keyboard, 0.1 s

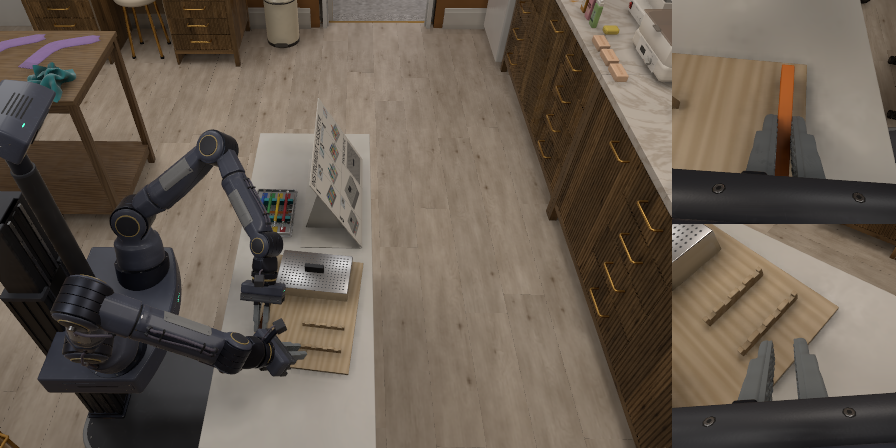R -108 1200 692, 57 71 42, 59 0 -81, 16. L -217 1264 803, -9 74 -66, -99 0 14, 11. Base. Camera 1306, -1 73 68, 100 1 0

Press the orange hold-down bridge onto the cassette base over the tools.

L> r11 w1 x11
